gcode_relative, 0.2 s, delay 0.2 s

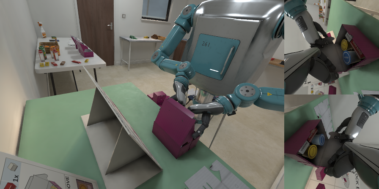R 438 42 124, 65 -24 -72, 40 91 6, 9, tips 14 25 125, 16 54 125, 7 44 74. L 443 176 125, 65 20 -73, -34 94 -4, 6, tips 14 -27 124, 17 -52 125, 6 -43 74. Base. Camera 810 326 465, -55 -66 -51, -80 59 10

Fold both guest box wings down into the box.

T1 G91 G1 X0.0 Y0.2 Z-0.5 A0.3 B-0.3 C0.1 S0.2
T1 M100 (thumb) 1.1 6.7 -1.5
T1 M100 (index) 0.9 -3.9 -2.0
T1 M100 (middle) 0.0 0.0 -3.1
T2 G91 G1 X-1.1 Y-0.4 Z0.1 A-0.5 B-0.2 C-0.1 S0.0
T2 M100 (middle) 0.0 -0.1 -2.7
